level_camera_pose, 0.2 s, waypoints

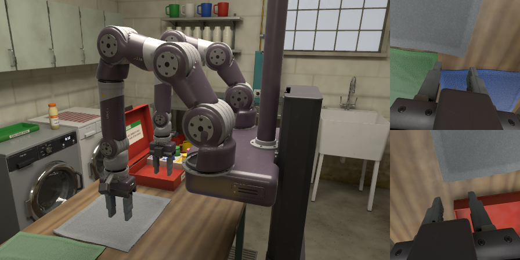R -123 492 1047, 0 100 0, -95 0 30, 46. L -223 499 756, 1 100 0, 95 -1 -31, 46. Base. Camera 623, 0 29 96, 100 -1 0
R469623512500600500405500530046 L444625439501600500595499469046 B500500500

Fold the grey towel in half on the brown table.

R472634509499600500404499529046 L448635438501600500595499470046
